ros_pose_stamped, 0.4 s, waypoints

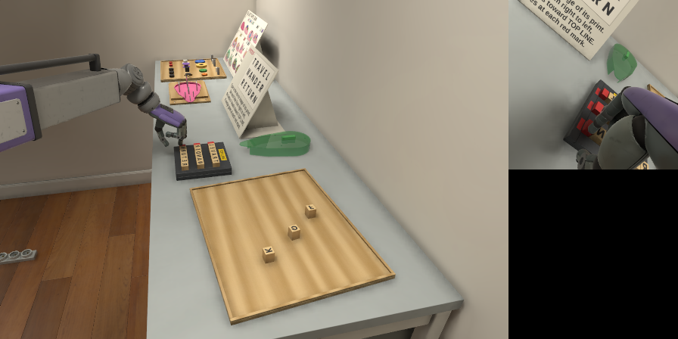R 668 472 871, -5 3 -100, 93 -35 -6, 11, tips 15 26 121, 16 67 123, 6 36 87, -9 32 78, -18 32 71. Base. Camera 329 -473 1385, 47 70 -53, 83 -55 1
pose: {position: {x: 0.6685, y: 0.4724, z: 0.8708}, orientation: {x: -0.823, y: -0.568, z: 0.015, w: 0.026}}
gripper: {position: 0.0106}
thumb: {thumb_x: 0.0153, thumb_y: 0.0261, thumb_z: 0.1215}
index: {index_x: 0.0156, index_y: 0.0670, index_z: 0.1227}
middle: {middle_x: 0.0061, middle_y: 0.0364, middle_z: 0.0867}
ring: {ring_x: -0.0086, ring_y: 0.0316, ring_z: 0.0783}
little: {little_x: -0.0184, little_y: 0.0323, little_z: 0.0706}
base: {forward: 0.0000, left: 0.0000, turn_left: 0.000}

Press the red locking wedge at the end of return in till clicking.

pose: {position: {x: 0.6668, y: 0.4726, z: 0.8662}, orientation: {x: -0.823, y: -0.567, z: 0.021, w: 0.030}}
gripper: {position: 0.0122}
thumb: {thumb_x: 0.0153, thumb_y: 0.0260, thumb_z: 0.1215}
index: {index_x: 0.0145, index_y: 0.0709, index_z: 0.1235}
middle: {middle_x: 0.0060, middle_y: 0.0365, middle_z: 0.0860}
ring: {ring_x: -0.0086, ring_y: 0.0315, ring_z: 0.0781}
little: {little_x: -0.0184, little_y: 0.0329, little_z: 0.0705}
